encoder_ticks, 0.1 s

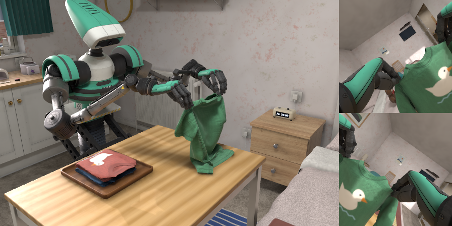R joints 68 31 -41 100 20 -50 36, 708 -83 259, 67 20 -72, 69 21 70, 0, tips 15 41 125, 22 54 127, 4 51 126, -13 47 122, -28 49 109. L joints 65 36 -37 102 25 -48 33, 706 126 258, 66 -20 -72, -70 19 -69, 0, tips 13 -44 124, 21 -48 125, 5 -51 126, -13 -47 122, -28 -49 109. Torso joints 171. Base. Camera 1342 -932 604, -61 72 -33, 77 64 -2
2819,2405,1585,3191,2274,1482,2454,0,15,41,125,22,54,127,4,51,126,-13,47,122,-28,49,109,2787,2461,1632,3209,2331,1501,2424,0,13,-44,124,21,-48,125,5,-51,126,-13,-47,122,-28,-49,109,171,0,0,2048

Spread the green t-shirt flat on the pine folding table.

2775,2438,1585,3255,2273,1464,2474,0,21,86,98,18,26,113,5,37,118,-13,48,122,-28,49,109,2741,2494,1637,3271,2334,1485,2440,0,22,-84,98,18,-25,113,5,-36,118,-13,-47,122,-27,-49,109,171,0,0,2048
